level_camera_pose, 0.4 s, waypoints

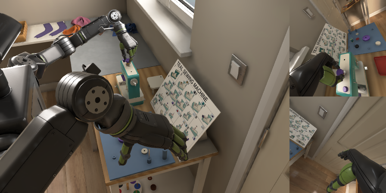R 6 419 314, 0 100 0, 96 0 29, 96, tips 15 -12 123, 21 106 124, 4 106 125, -13 107 122, -28 104 102. L -98 683 1123, 0 100 0, -72 0 69, 10, tips 18 -29 124, 16 -63 125, 7 -45 62, -10 -42 56, -22 -42 51. Base. Camera 930, -1 64 77, 100 1 0
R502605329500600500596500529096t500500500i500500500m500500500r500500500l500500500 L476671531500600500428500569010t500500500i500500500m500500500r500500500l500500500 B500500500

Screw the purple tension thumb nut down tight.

R502605328500600500596500529096 L476671531500600500428500569019t499506500i500493500m500500502r500501502l500501501
